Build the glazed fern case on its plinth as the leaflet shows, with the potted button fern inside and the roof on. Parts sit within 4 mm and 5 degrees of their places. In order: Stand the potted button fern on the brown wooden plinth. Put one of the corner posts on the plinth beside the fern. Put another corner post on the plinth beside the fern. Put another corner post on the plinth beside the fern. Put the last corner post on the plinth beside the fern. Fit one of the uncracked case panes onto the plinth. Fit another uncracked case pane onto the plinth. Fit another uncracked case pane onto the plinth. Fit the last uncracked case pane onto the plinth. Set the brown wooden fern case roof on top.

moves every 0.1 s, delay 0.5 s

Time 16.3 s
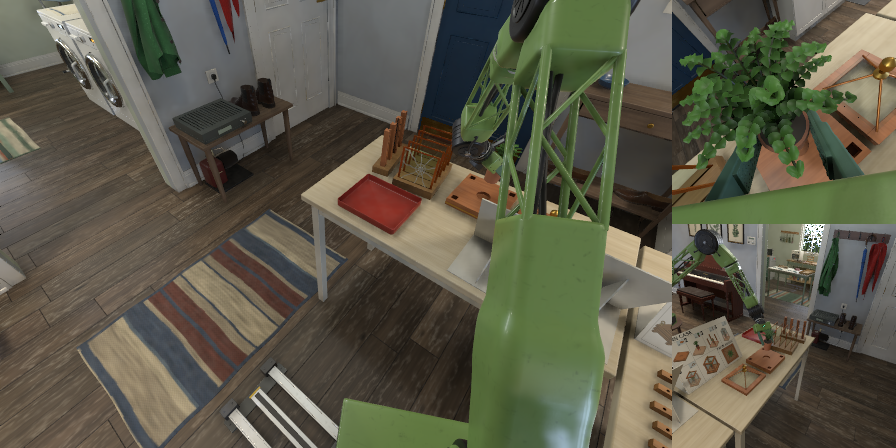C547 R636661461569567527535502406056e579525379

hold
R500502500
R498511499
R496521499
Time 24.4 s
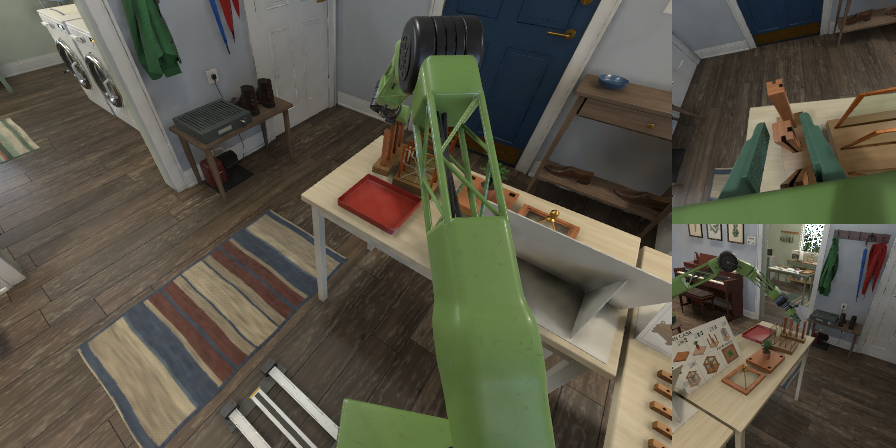C547 R564655537538567564586500449041e544550399

hold
hold
hold
hold
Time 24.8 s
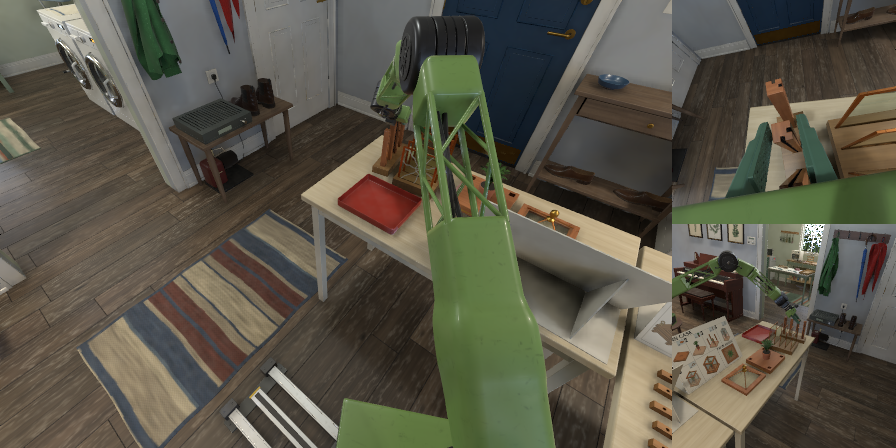C547 R564655537537567564586501449020e545549400

R500485500
R501470500
R502456497
R505452496500501499500
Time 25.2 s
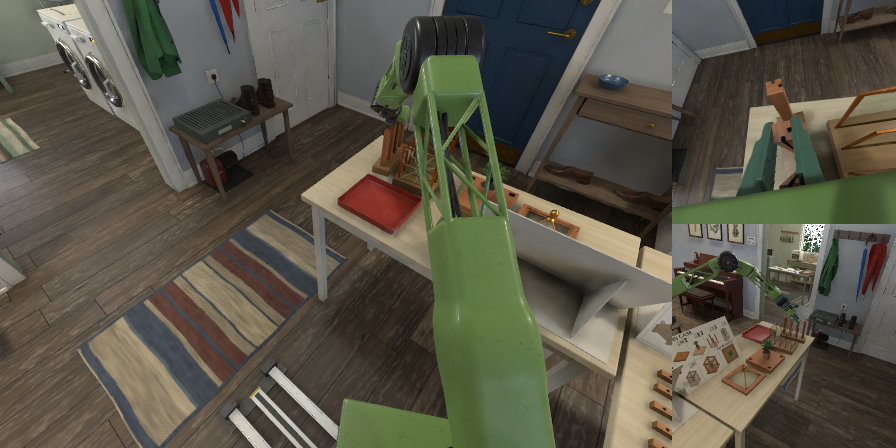C547 R564655537537567564586501449019e545549400

R509449494
R512449491500501499500
R518452488500502498500
R522454484500503498500
R528460480501503497500
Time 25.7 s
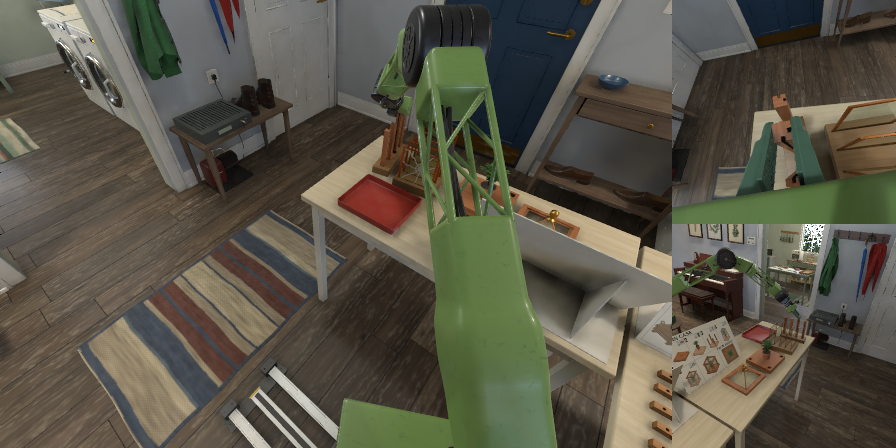C547 R565641536538567564586501449019e545541394

R533466475501503497500
R538475472500503497500
R541482470500504497500
R542489470500504497500
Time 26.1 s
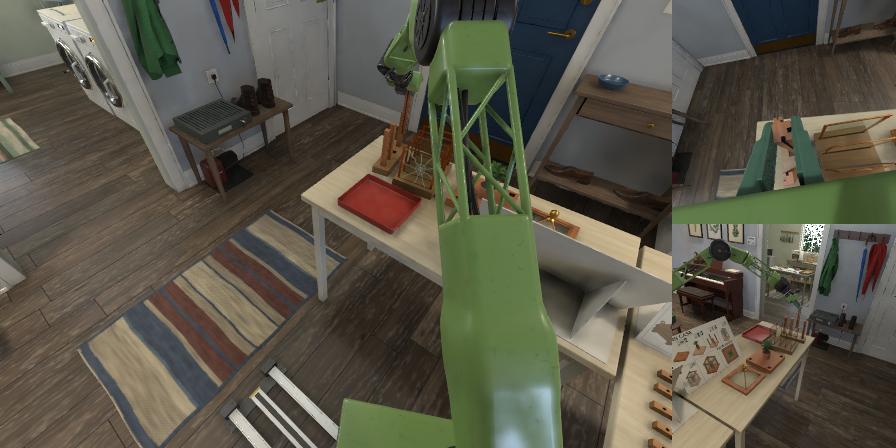C547 R571620532541566563585499447019e548529386

R542495469500503497500
R542502469500503497500
R542507468500504497500
R541515470500504496500
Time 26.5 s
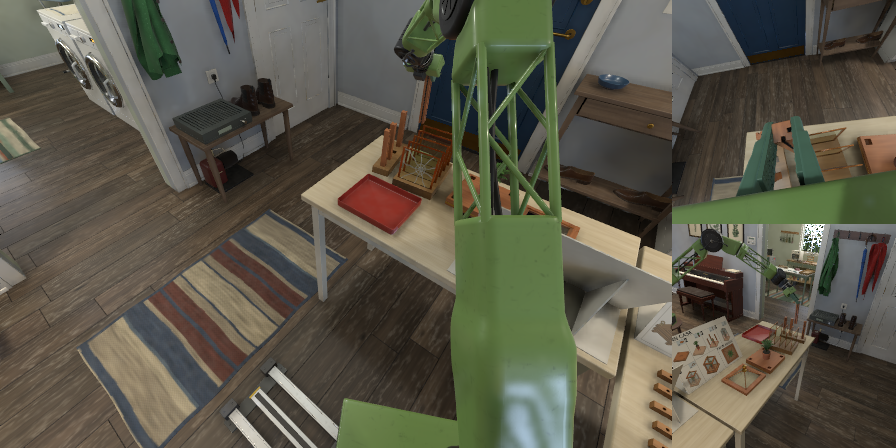C547 R586606521546564562582496443019e555517375

R539521471500503496500
R535530474500503497500
R530537478500503498500
R524543483500503498500
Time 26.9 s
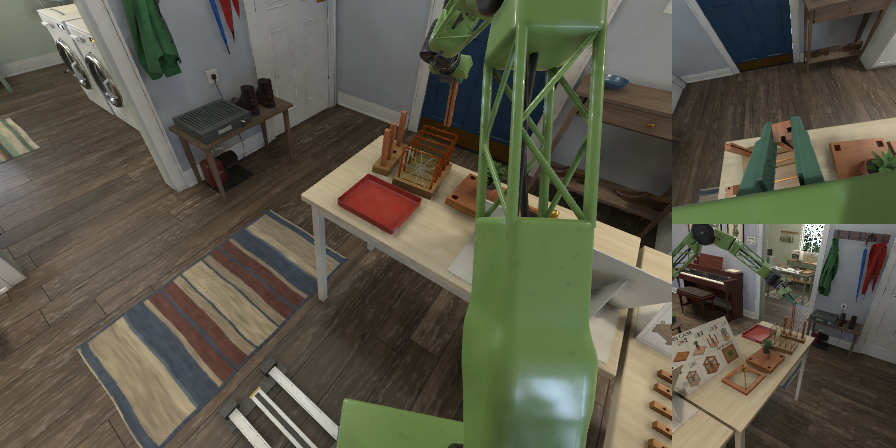C547 R604605507552561560579493439019e563510368

R518545486500503498500
R513547490500502498500
R511546493
R507538495
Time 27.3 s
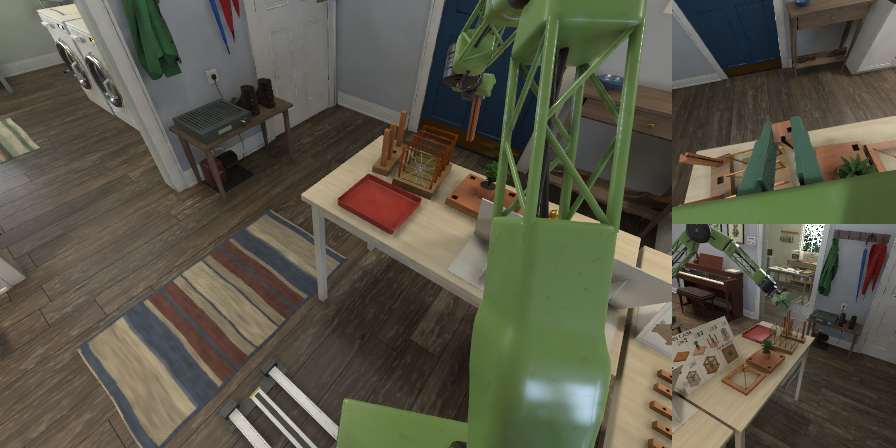C547 R620616495557558558576489436019e570511368

R502527497
R499514499
hold
hold
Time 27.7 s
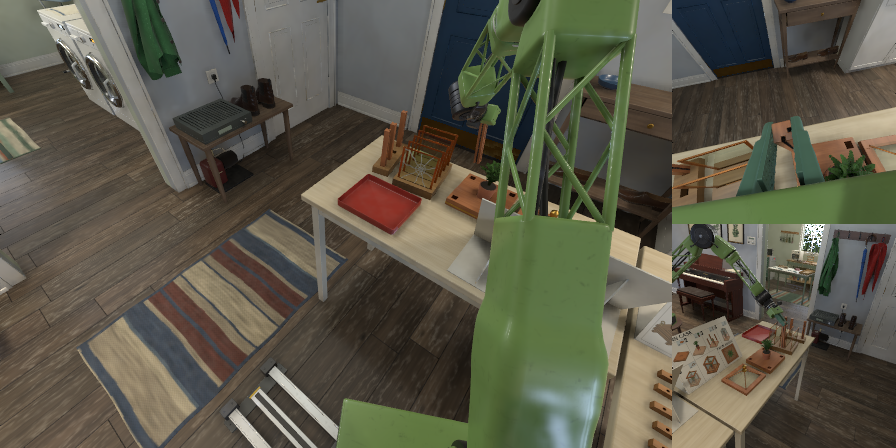C547 R628635490561556556573487433019e575519375

hold
R499502501
R498504501
R499505501
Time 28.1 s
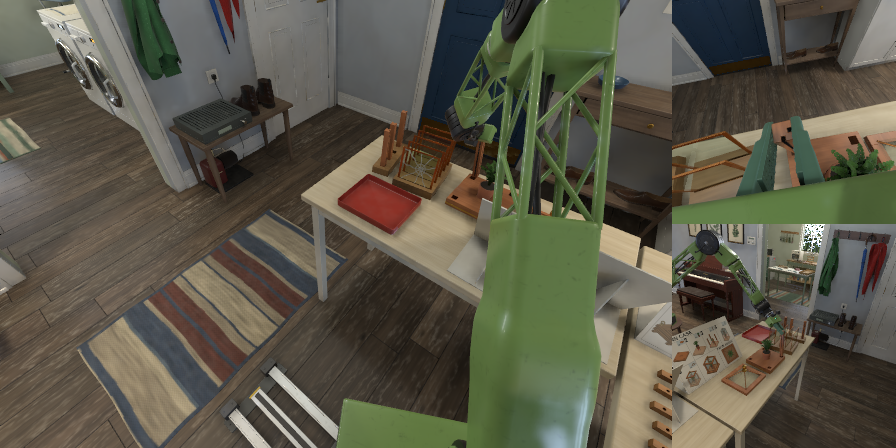C547 R629645489561556556573487433019e576523378

R499504500
R498503500
R496502500
R499503500500500502500
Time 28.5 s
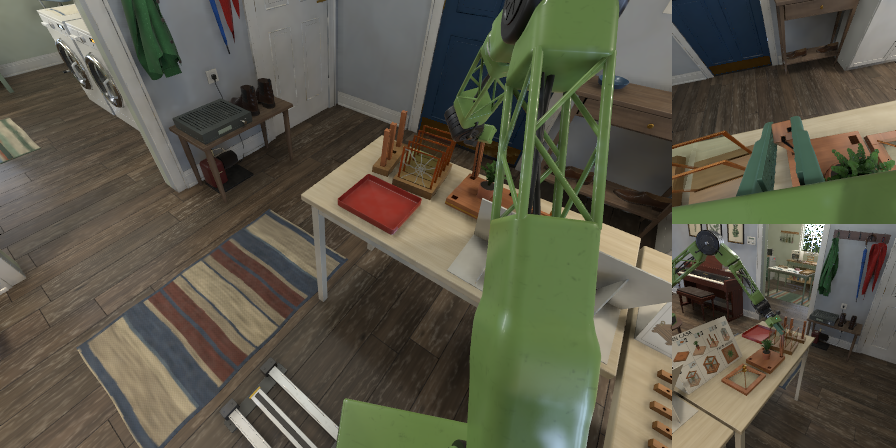C547 R628646489561557556573487433019e575523379

R504504500500500504500
R512507500499500508500
R516509501499500511500
R515508501499499511500
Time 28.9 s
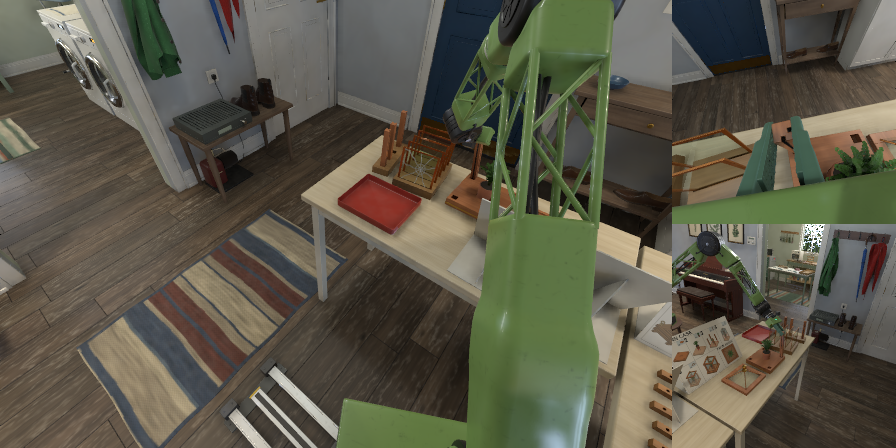C547 R628647489561556556573487433019e575524380

R511508501500500508500
R506506500500500504500
hold
hold
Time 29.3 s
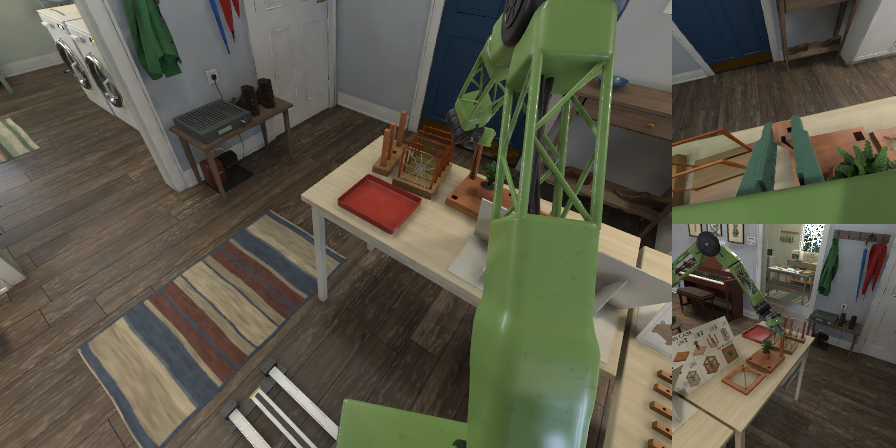C547 R630650489556562555574493433019e580524379

hold
R500500500500500500521
hold
hold
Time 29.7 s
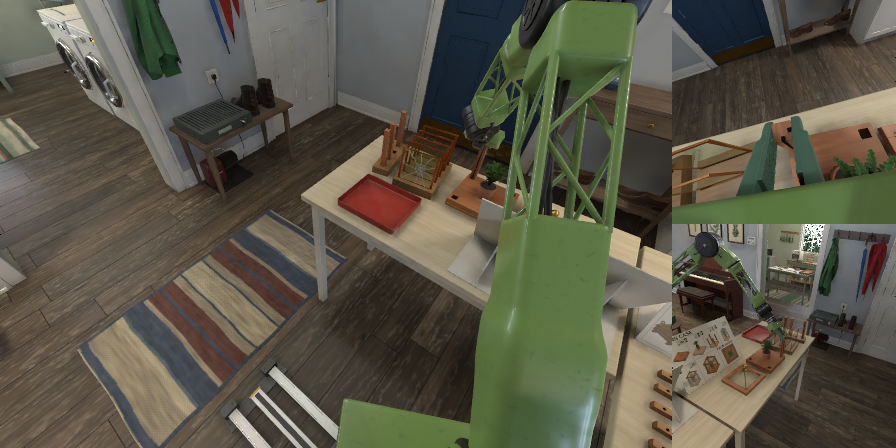C547 R634652489549567555575500433019e584525378

hold
hold
hold
R500491500
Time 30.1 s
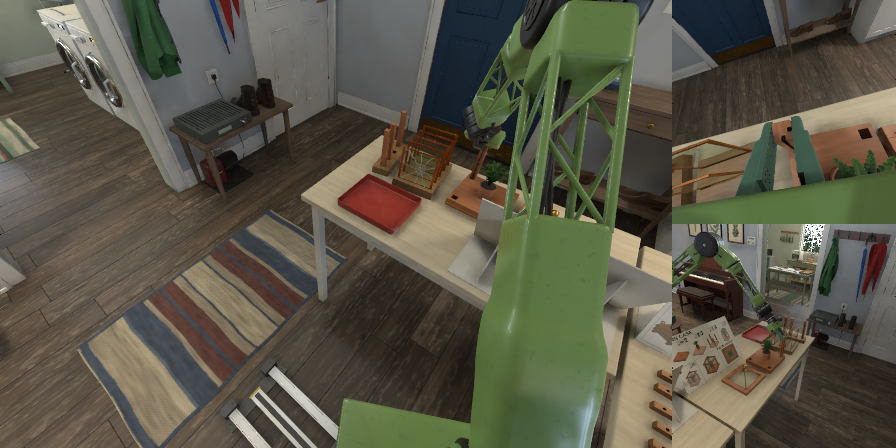C547 R634652489549567556575500433030e584525378

R500474500
R495467504
R486476512
R474489522
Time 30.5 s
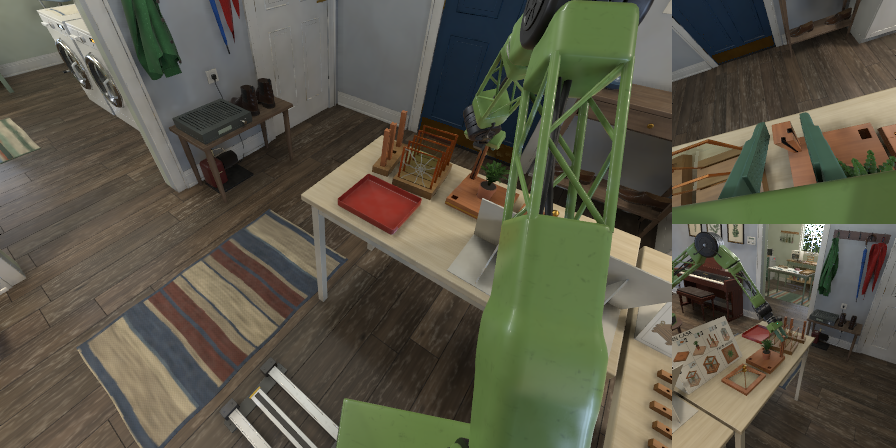C547 R634652489549567555575500433040e584525378

R465494530500499500500
R458495535500498500500
R457496537500497500500
R456495537500496500500
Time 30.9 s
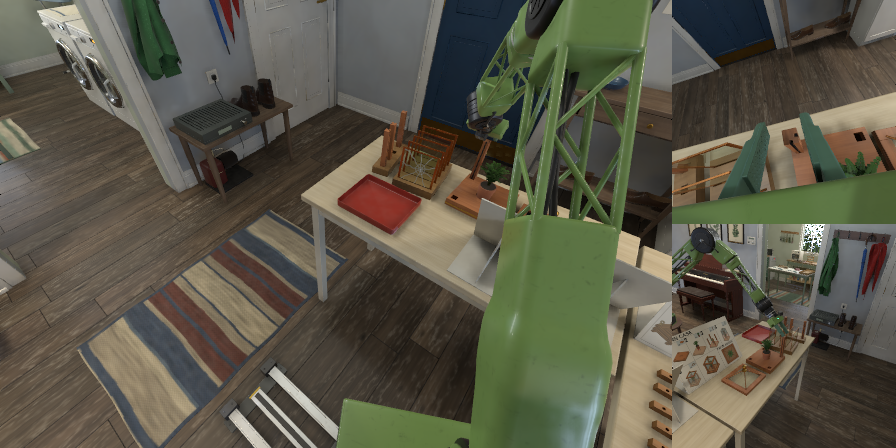C547 R632642492549567556575500433040e581520375

R457495537500495500500
R457495537500494500500
R456496537500494500500
R456496537501495500500
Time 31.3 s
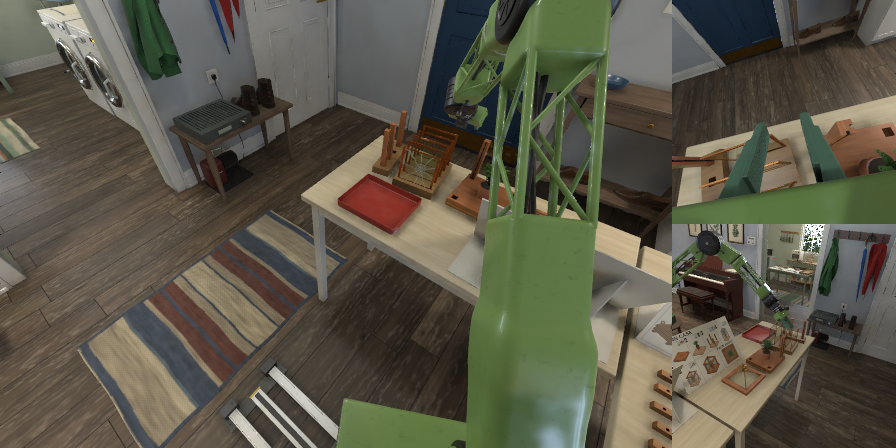C547 R615639506548567557576500435040e571525381

R457495537501495500500
R457496536500495500500
R458496536500495500500
R463496531
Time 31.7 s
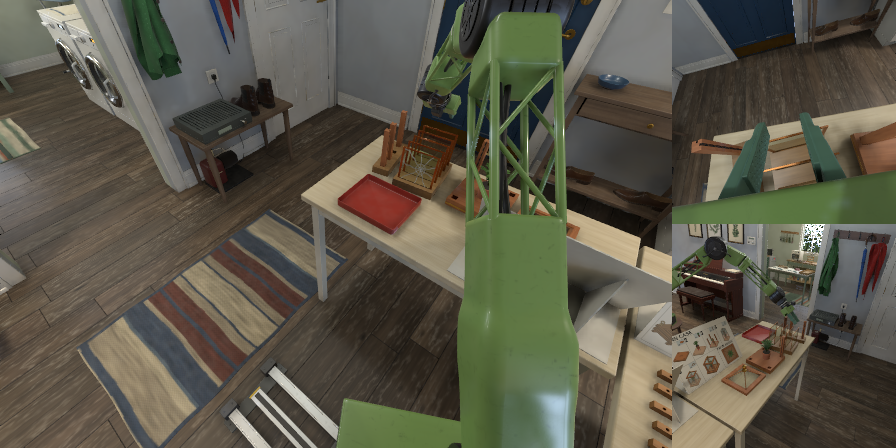C547 R596637522543568560581500442040e561532388

R472497524501498500500
R482498515
R493499506501499500500
hold
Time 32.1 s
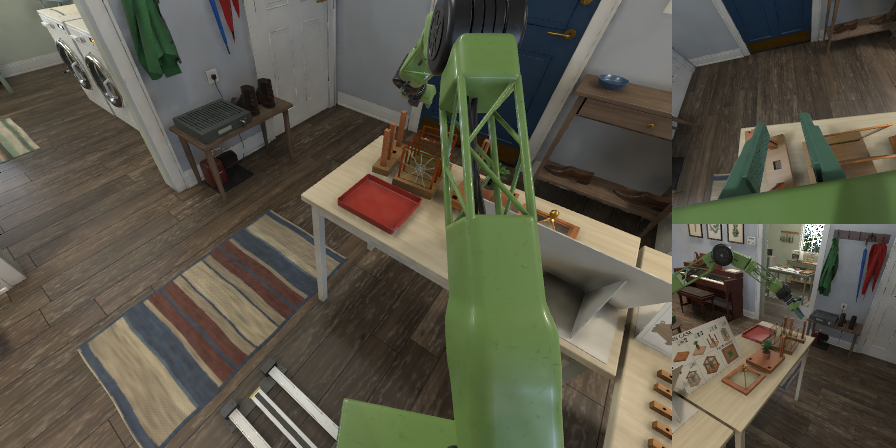C547 R578635538539568562585500447040e552541395

hold
hold
R501514503
R502528506
